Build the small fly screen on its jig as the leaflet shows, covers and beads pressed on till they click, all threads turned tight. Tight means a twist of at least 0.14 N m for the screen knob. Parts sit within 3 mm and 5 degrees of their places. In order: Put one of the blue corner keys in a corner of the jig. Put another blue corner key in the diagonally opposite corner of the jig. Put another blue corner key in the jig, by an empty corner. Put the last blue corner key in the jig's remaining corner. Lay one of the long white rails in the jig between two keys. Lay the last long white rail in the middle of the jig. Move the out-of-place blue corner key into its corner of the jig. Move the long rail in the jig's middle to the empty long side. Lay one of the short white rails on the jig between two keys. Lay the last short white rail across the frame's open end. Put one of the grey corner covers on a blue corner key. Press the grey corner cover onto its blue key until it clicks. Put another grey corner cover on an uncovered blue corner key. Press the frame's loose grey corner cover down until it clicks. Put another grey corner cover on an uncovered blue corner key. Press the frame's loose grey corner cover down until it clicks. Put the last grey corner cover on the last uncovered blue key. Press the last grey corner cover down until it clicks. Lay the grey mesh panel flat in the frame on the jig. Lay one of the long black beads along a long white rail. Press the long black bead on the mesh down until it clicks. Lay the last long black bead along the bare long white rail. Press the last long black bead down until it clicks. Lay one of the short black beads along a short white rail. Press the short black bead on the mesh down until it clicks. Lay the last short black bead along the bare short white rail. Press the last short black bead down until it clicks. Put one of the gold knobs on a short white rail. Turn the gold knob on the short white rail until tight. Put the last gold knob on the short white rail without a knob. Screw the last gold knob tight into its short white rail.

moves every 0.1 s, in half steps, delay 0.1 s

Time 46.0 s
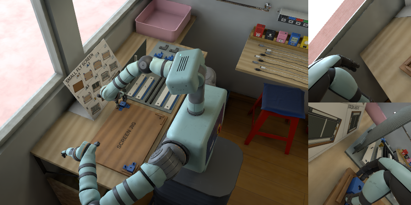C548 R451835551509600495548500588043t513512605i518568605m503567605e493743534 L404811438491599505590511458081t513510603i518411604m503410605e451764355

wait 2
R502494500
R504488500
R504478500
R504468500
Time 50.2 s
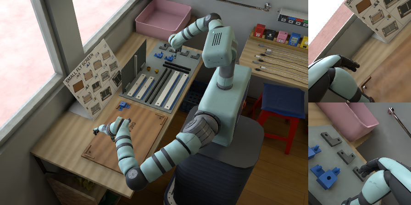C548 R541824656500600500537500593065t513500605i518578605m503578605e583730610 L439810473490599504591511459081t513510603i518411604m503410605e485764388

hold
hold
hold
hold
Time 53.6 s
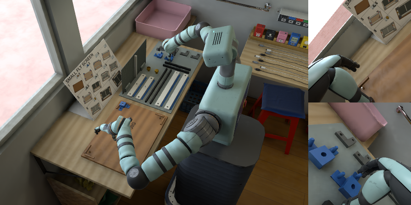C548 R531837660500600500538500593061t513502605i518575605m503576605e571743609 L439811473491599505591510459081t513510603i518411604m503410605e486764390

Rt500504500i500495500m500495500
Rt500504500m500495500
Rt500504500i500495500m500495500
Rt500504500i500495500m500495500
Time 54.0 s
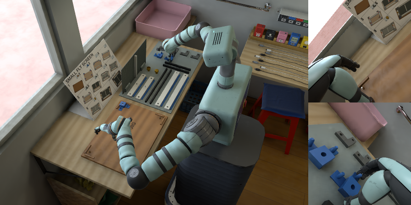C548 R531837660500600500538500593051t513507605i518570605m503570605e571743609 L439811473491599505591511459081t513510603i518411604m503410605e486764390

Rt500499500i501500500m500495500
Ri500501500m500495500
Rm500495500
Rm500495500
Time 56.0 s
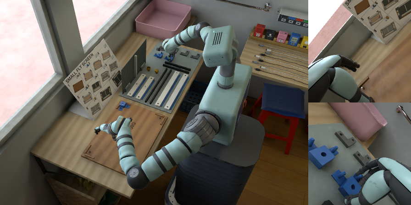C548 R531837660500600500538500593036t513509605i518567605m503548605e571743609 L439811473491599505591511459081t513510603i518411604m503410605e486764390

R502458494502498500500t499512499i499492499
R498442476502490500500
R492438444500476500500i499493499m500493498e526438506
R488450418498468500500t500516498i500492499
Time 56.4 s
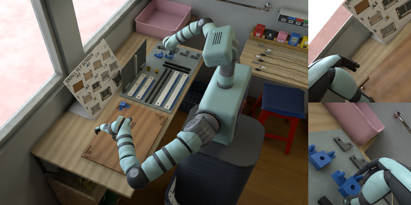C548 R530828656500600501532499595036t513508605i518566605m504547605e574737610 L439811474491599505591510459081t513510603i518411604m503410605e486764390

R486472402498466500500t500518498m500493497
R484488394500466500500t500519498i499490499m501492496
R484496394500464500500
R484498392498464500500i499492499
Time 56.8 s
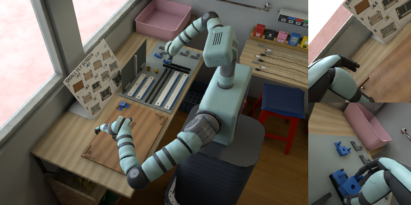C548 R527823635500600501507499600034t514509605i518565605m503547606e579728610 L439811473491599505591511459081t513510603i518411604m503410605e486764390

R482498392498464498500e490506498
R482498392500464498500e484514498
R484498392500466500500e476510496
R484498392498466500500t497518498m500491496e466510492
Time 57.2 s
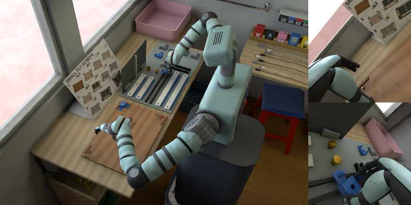C548 R523823611500600502479499598034t515509605i518564605m504547606e578728610 L439811473491599505591510459081t513510603i518411604m503410605e487764390

R484498394498464500500e462510490
R484498394498464500500e454510486
R484498394498466500500e448514482
R484496394498466500500i499495499m502490494e444514478
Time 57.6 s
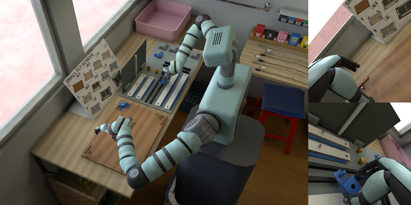C548 R519823591500600501457499590032t514510605i518563605m502547606e569731608 L439811473491599505591510459081t513510603i518411604m503410605e486764390

R484498394500466500500e438518472
R484498394500464500500t497516497i499499500m501490495e436516468
R484496394498464500500
R484498394498466500500
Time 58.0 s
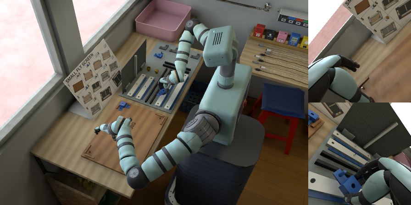C548 R514823564500600501432499573030t514511605i518560605m503549607e556734602 L439811473491599505591510459081t513510603i518411604m503410605e486764390

R486498396500466500500
R486498396500464500500t497513498i500496499m502487494e438516446
R484500398498464500500e442514442
R486506406498468500500e452520446
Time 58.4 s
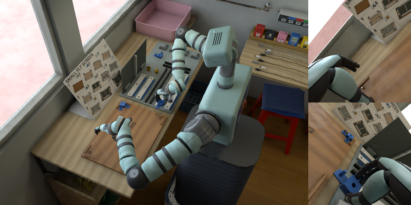C548 R510823541500600502415499553029t514512605i518559605m503550607e542738591 L439811473491599505591510459081t513510603i518411604m503410605e486764390

R488514420498474500500e462526452
R494524444498482500500
R498530474500490500500
R500524492t496513498i499499500m501487494
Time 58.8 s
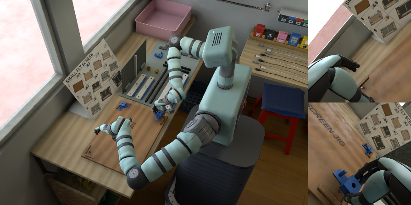C548 R508828526500600501407500537029t514512605i519558604m503550607e533744580 L439811473491599505591510459081t513510603i518411604m503410605e486764390

hold
hold
hold
R504498500498496504500
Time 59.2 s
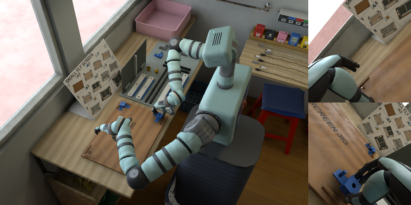C548 R508830525500600501407500536029t513512605i519558604m503550607e532747579 L439811473491599505591511459081t513510603i518411604m503410605e486764390

R506496500498492506500e514514516
R506496502500492506500e518520520
R506496502500492506500
R506496500498492506500
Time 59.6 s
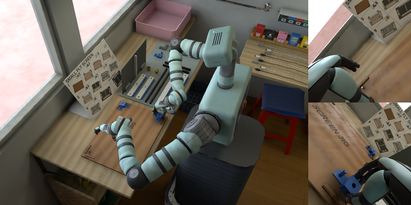C548 R508830525497600501405497532029t513512605i519558604m503550607e534749582 L439811473491599505591511459081t513510603i518411604m503410605e486764390

R504496500500492506500
R502496502500494504500
hold
Rm501486493
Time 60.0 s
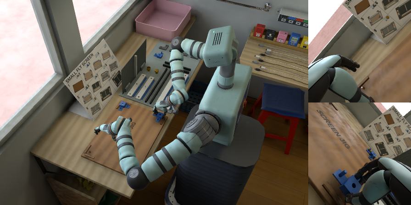C548 R508830526493600500404493527029t513512605i519558604m503550607e536750583 L439811473491599505591510459081t513510603i518411604m503410605e486764390

R504498500
hold
R502500500502500498500
R502502500
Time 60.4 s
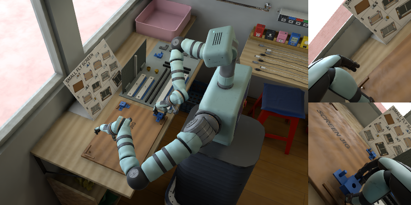C548 R508830526493600500404494527029t513512605i519558604m503550607e536750583 L439811473491599505591511459081t513510603i518411604m503410605e486764390

R502506500502500500500
R502508500
R502508500
R502508500
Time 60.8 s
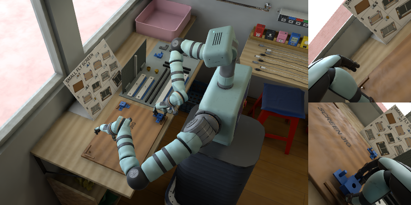C548 R508832525494600501404494527029t513512605i518558604m503550607e535751582 L439811473491599505591511459081t513510603i518411604m503410605e486764390

R502508500
R502508500
R504508500
R504506500
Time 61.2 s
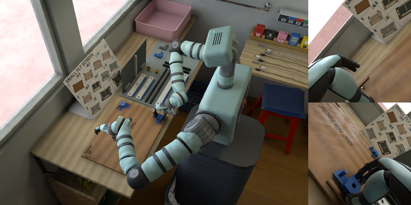C548 R508834525494600501404494527029t513512605i518558604m503550607e536753582 L439811473491599505591511459081t513510603i518411604m503410605e486764390

hold
R502504502
hold
hold
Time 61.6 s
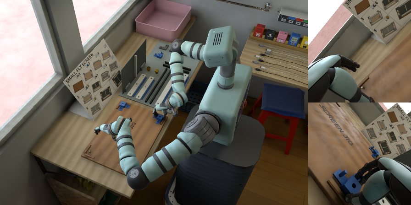C548 R508835525494600501404494527029t513512604i518558604m503550607e536754582 L439811473491599505591511459081t513510603i518411604m503410605e486764390

R504500502t498510499i499500500m501489495
R504496500t499503500m500496499
R504496500t500499500i500501500m500501500
Rt500499500m500501500
Rt500498500i500502500m501502499
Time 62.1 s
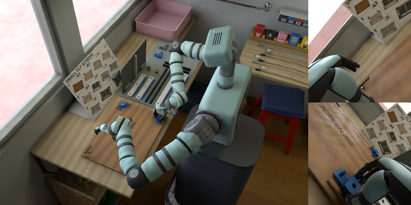C548 R508834525494600501404494527031t513511605i518558605m502551608e536754582 L439811473491599505591510459081t513510603i518411604m503410605e486764390

Rt500497500i500503500m501502499
Rt500495500i500507500m501507499
R502496500t500491500i499514501m501517498
R502490500t500489500i499521500m501529497
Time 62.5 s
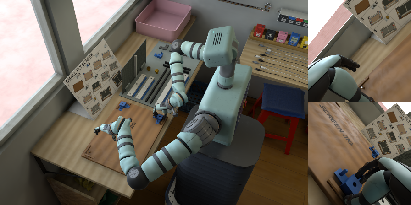C548 R508834525494600501404494527037t513508605i519562605m503554607e536754582 L439811473491599505591511459081t513510603i518411604m503410605e486764390

R502482502t500493500i498520499m502527496
R502472502t500498500i499510499m501515498
R502462506500498500500t500503500i500498500m500499500
R504464532500490500500i500493501m499494502
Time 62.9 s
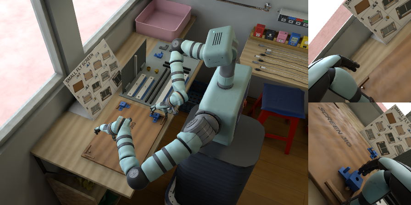C548 R508831525494600501404494527072t513499605i517584605m504583603e536752583 L439811473491599505591510459081t513510603i518411604m503410605e486764390

R506470562502480498500t500501500i500496501m499495502e542438558
R506480586502472498500t500505500i500493500m500494501e562430568
R506488600502466498500t500504500i500493500m500495500e578430568
R508494604502462498500i500496500m500495500e586438560
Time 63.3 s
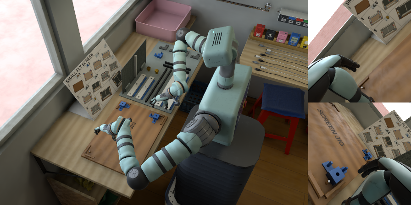C548 R509825537495600502401494513062t513502605i518577606m503577605e545740594 L439811473491599505591511459081t513510603i518411604m503410605e486764390

R508494602504462498500t500503500i500495500m500495500e584446548
R508494602504464498500t500504500i500496500m500495500e576454534
R508496600502464498500e580468532
R508496600502462498500t500503500
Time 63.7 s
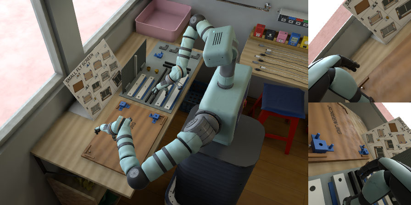C548 R510824560495600503401496484051t513506605i518570605m504570605e563727605 L439811473491599505591511459081t513510603i518411604m503410605e486764390

R508496602502462500500t500503500i500497500m500498500
R506494600504464500500t500501500i500499500m499500500
R508496600504464498500t500503500i500497500m500499500
R508494600504462498500t499500500i500501500m500501500
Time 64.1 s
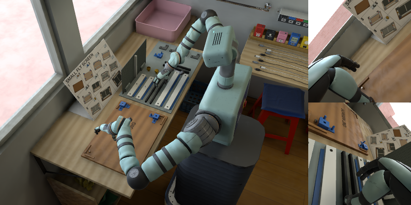C548 R511824580494600504408496460045t513510605i518568605m504568605e577724609 L439811473491599505591511459081t513510603i518411604m503410605e486764390

R508494600504462500500e522528508 Le500500502
R508494600502464500500t500499500e510536506
R508496600502464500500e492534502
R506496596504464502500
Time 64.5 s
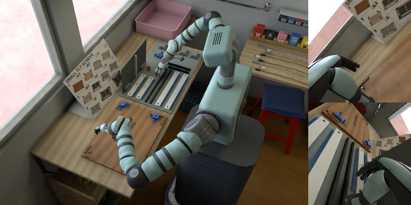C548 R513823606494600505426499433045t512510605i518568605m503569605e582729611 L439810473491599505591511459081t513510603i518411604m503410605e486764390

R506494592504466502500
R506496578502472500500
R504496562502478500500
R502496534502488500500
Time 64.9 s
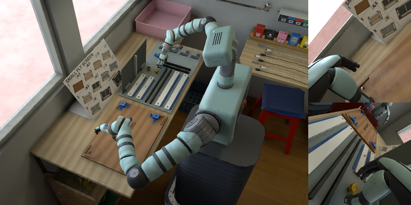C548 R514823626491600505445499416046t513510605i518568605m503569605e576737611 L439811474491599505591511459081t513510603i518411604m503410605e486764390

R502496510502496500500
hold
hold
hold
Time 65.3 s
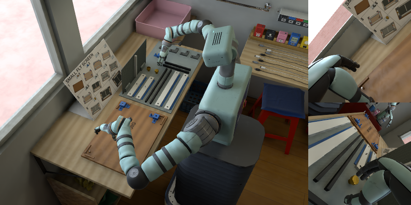C548 R515823631491599505450500413046t513510605i518568605m503569605e573740610 L439811473491599505591511459081t513510603i518411604m503410605e486764390

hold
R500496496
hold
hold
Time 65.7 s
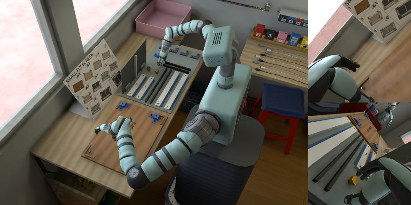C548 R514823631491599505450500413046t513510605i518568605m503569605e573740610 L439811473491599505591510459081t513510603i518411604m503410605e486764390

hold
B502496500
B507486500
B515473500
B521462500
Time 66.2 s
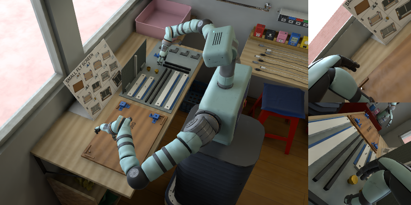C548 R514822632491599506450501413046t513510605i518568605m503569605e573740613 L439811475491599505591511459081t513510603i518411604m503410605e486764393

B525455500
B526454501
B523459501
B518468500
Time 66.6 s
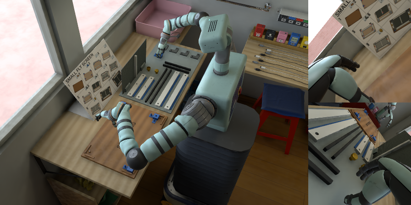C548 R512824656491600505450500413046t513510605i518568605m503569605e571741633 L437811498491599504591510459081t513510603i518411604m503410605e484764414

B510480500
hold
hold
hold
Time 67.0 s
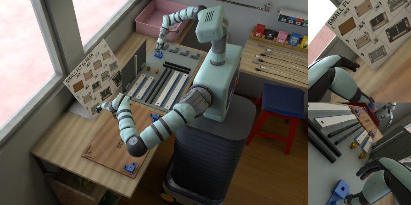C548 R511823666491599505450500413046t513510605i518568605m503569605e571739645 L437811509491599504591510459081t513510603i518411604m503410605e484764424

hold
hold
hold
R504498500
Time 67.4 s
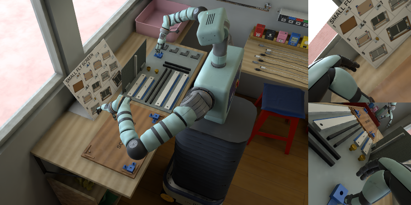C548 R511823665491599505450500413046t513510605i518568605m503569605e570740644 L437811507491599505591510459081t513510603i518411604m503410605e484764424

hold
hold
hold
R502518498
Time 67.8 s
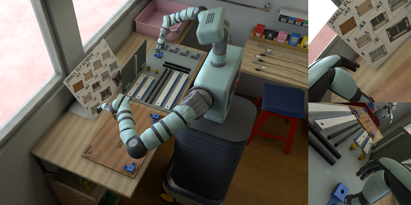C548 R512823665491599505450500413046t513510605i518568605m503569605e571740644 L437810508490599505591511459081t513510603i518411604m503410605e484764424

R504538500
R504544502
R502542500
R502536498
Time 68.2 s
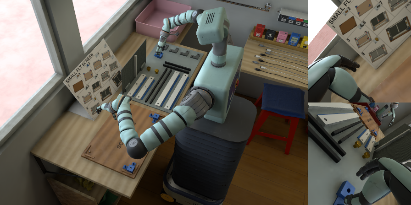C548 R512830665491599505450500413046t513510605i518568605m503569605e569746643 L437811508491599505591510459081t513510603i518411604m503410605e484764424

R504526498502502500500
R504512498
hold
hold
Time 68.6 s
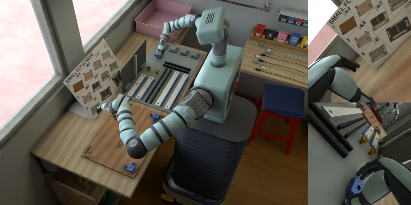C548 R512836665491599505450500414046t513510605i518568605m503569605e567751642 L437811508491599505591511459081t513510603i518411604m503410605e484764424

hold
Rt500505500i500495500m500495500
hold
Ri500495500m500495500
Rt500504500i500495500m500495500
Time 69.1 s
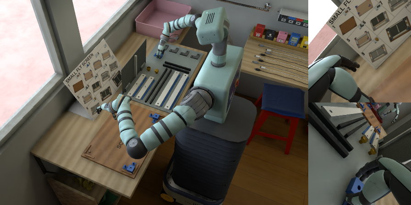C548 R512836665491599506450500414038t513513605i518564605m503565605e567751642 L437811508491599505591511459081t513510603i518411604m503410605e484764424

Rt500505500i500495500m500495500
Ri500495500m500495500
Rt500505500i500494500m500495500
Rt500500499i500497500m500501500
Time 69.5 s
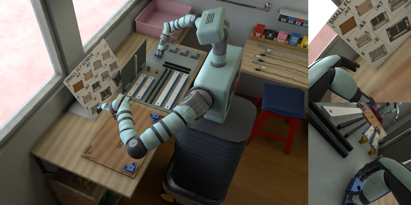C548 R512836665491599506450500414030t513517605i518559606m503560605e567751642 L437811508491599505591511459081t513510603i518411604m503410605e484764424

Rt500509498i500496499m500498499
Rt501517496i500492497m500496498
Rt502523494i500488496m500493498
Rt502521494i499487496
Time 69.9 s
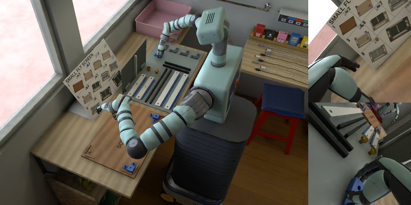C548 R512836665491599506450500414027t513518604i518558605m503560605e567751642 L437811508491599505591511459081t513510603i518411604m503410605e484764424

R500484496m500492498
R500460496
R500442482500510500500i500486496
R500438454500524500500
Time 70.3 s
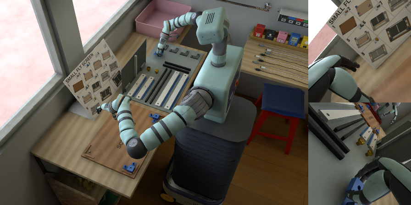C548 R512831665491599506449501414026t513519604i517558605m503559605e568748643 L437811508491599505591510459081t513510603i518411604m503410605e484764424

R498446428500532500500
R496464410498534500500
R494480402498536500500
R492488402498536500500
